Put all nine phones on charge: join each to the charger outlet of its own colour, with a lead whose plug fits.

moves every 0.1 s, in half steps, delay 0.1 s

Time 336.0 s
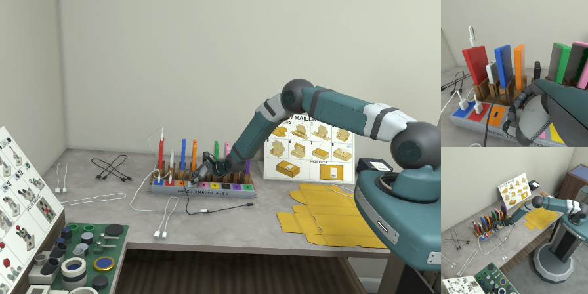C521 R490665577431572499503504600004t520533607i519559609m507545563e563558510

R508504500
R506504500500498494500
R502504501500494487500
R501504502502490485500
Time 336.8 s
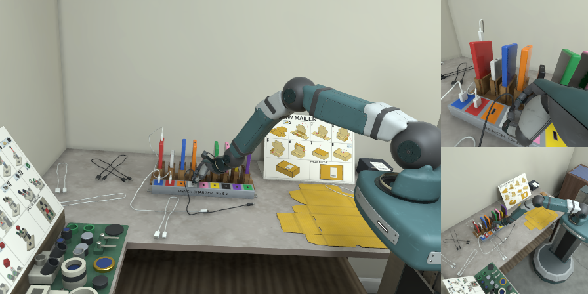C521 R491666578442581496493500600004t521533607i519559609m507545563e563556510

R502504499508494498500
R503504497
R503504495502498499500
hold
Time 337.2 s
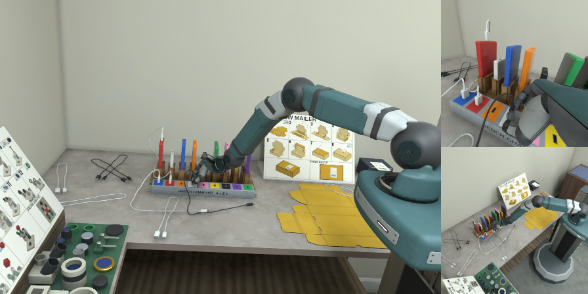C521 R491666578444583497489496599004t521533607i519559609m507545563e563557510

R503504497
hold
Rt500527480i506474479
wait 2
R500506500500496494500
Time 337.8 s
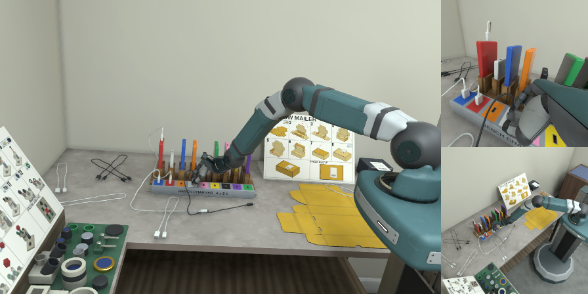C521 R491666578444583497489496599004t521533607i518559609m507545563e563557510

R498506501502490487500t499527479i506473478
R498506501502488485500
R498508501500490487500
R502508499498502501500
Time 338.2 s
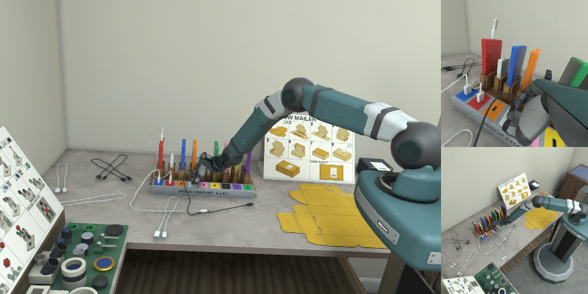C521 R490666578450587496483495598004t521533607i518559609m507545563e563557510

R504510499498512513500
R502512499499504504500
R500512500502494491500
R499514498500496494500
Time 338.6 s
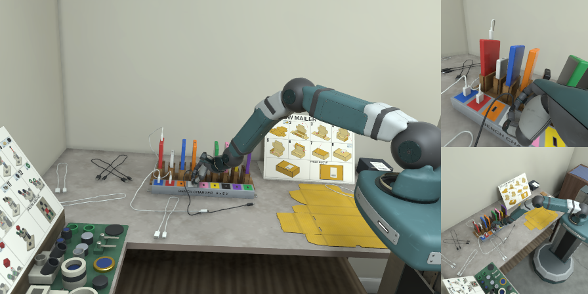C521 R491666578448585496485495599004t521533607i519559609m507545563e563557510

R501518498498502501500
R501522498
R501524498
R501524498t501528480i506473479
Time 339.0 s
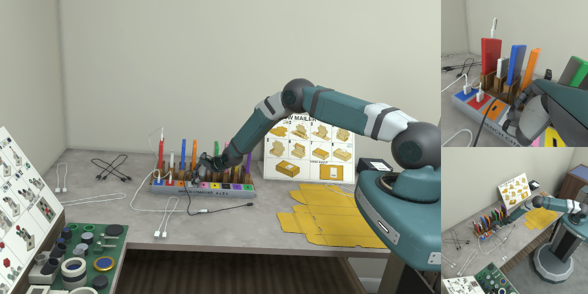C521 R491666578449586496484495599004t521533607i519559609m507545563e563558510

hold
hold
R501524496
R503524495
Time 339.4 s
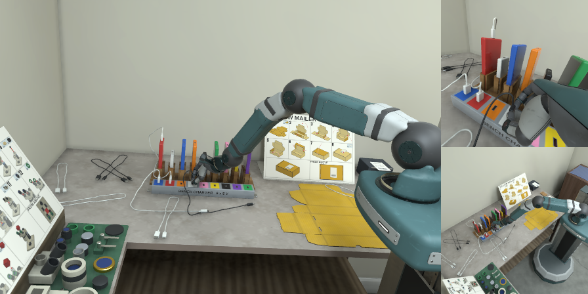C521 R491667578448586496484495599004t521533607i518559608m507545563e563558510

R501518496
R499518496
R499516496
R499514496
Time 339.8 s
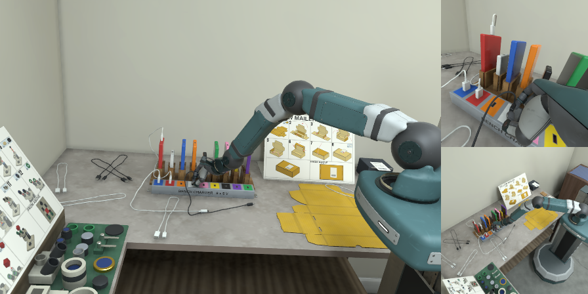C521 R491669578449586496484495599003t521533607i518559609m507545563e563559510

R497516497
R494516495
hold
R497516497
hold
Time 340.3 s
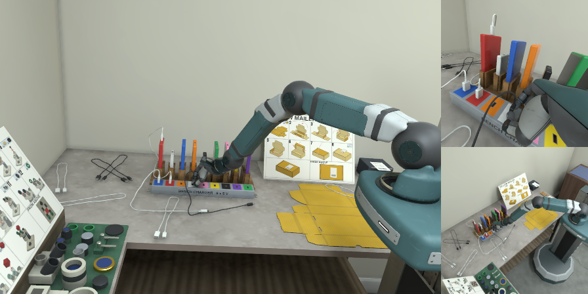C521 R491669578449586496484495599003t521533607i518559609m507545563e563559510

hold
R498508499
R500500500500500500500t500522486i505478485
R500498500t500508496i502492496
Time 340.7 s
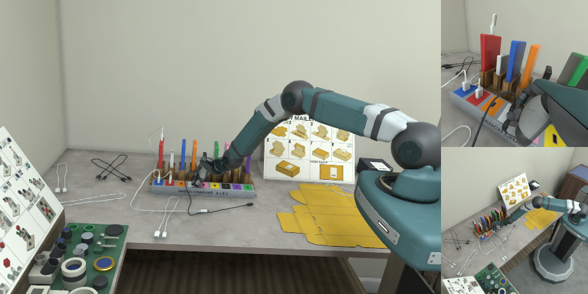C521 R491669578449586496484495599003t521533607i518559609m507545563e563559510

Rt500499500i500501500
Rt500497500i499503500
Rt500495500i499506499
Rt497490499i498511498m500499505
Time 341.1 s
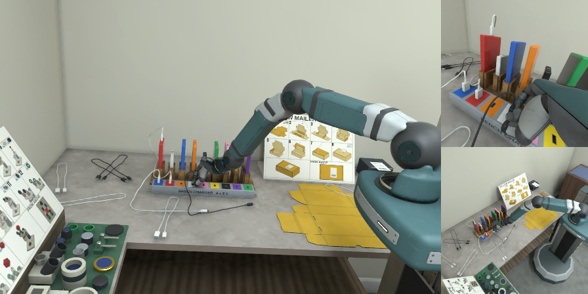C521 R492668578449586497484495599007t522531608i518560609m507545563e563558510

Rt496492500i499510499m500499506
Rt496497499i499509499
R498494501m500500506
R513462500500502500500t499502499m500500506
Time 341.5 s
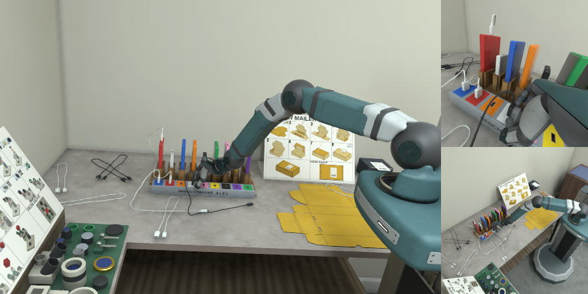C521 R492668578448586497485495599018t518523607i517569607m507544568e563558510

R526430496
R529416477t500501500i500499501
R524418460i500497501
R518424447498498499500
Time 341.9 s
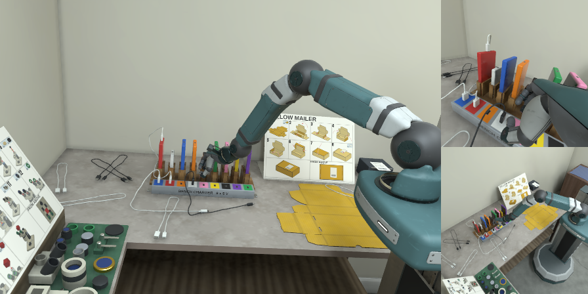C521 R497654575448585498486494599018t517525606i517571607m507544574e566544509

R515432445498496499500
R508458464i500499500
R500486485
hold
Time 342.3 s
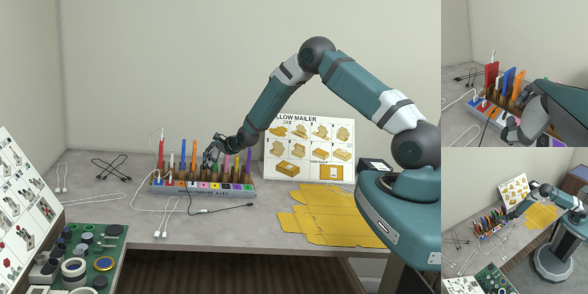C521 R500642566448586496484495599016t517525606i517569608m507544574e568528503

hold
hold
hold
hold
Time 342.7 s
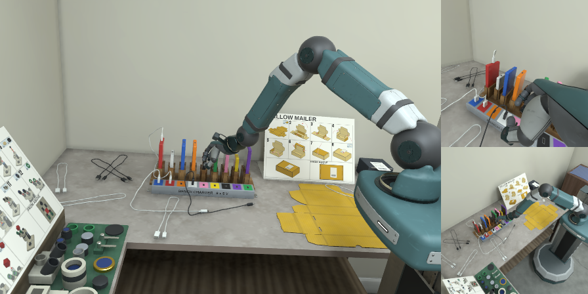C521 R500642566449586496484495599016t517525606i517569608m507544574e568528503

R498500501
hold
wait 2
R536512510507494488500t500502499i501497499
R573526520514488477500t501511496i502488495m500500498
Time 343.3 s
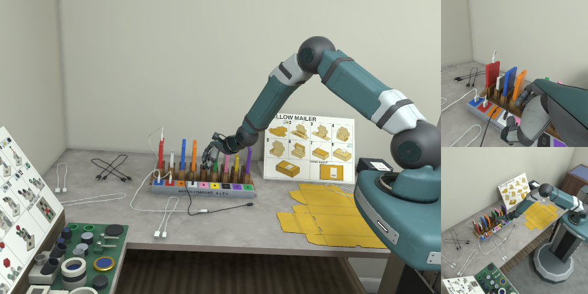C521 R500642566449586495484495599016t517525606i517569608m507544574e568528503

R586532523515486473500t500505499i501495498m500499500
R587532520512484471500t501514495i502488494m500500498
R587532518512484471500t500496502i499505503m500500502
R586532516512484471500
